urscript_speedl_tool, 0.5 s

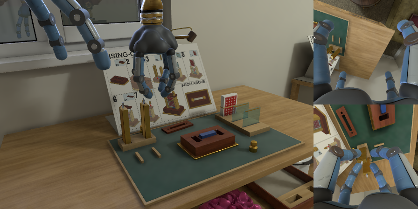R -14 198 653, 0 100 -1, -60 -1 -80, 41, tips 0 -30 179, 31 0 179, 0 30 179, -30 0 179. L -192 60 343, 7 100 6, -4 7 -100, 195, tips 0 110 179, 110 0 179, 0 -110 179, -110 0 179. Base. Camera 1127, -2 35 94, 100 5 0

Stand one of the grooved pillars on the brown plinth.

speedl(in_tool([-0.058, 0.021, 0.088, 0.01, 0.00, -0.54]), a=5) # right
rq_move(201) # right
set_thumb([0.000, 0.000, 0.000]) # right
set_index([0.000, 0.000, 0.000]) # right
set_middle([0.000, 0.000, 0.000]) # right
set_ring([0.000, 0.000, 0.000]) # right
speedl(in_tool([-0.001, 0.000, 0.000, 0.00, 0.00, 0.00]), a=5) # left
rq_move(0) # left
set_thumb([0.000, 0.000, 0.000]) # left
set_index([0.000, 0.000, 0.000]) # left
set_middle([0.000, 0.000, 0.000]) # left
set_ring([0.000, 0.000, 0.000]) # left
set_base([0.000, 0.000, 0.000])
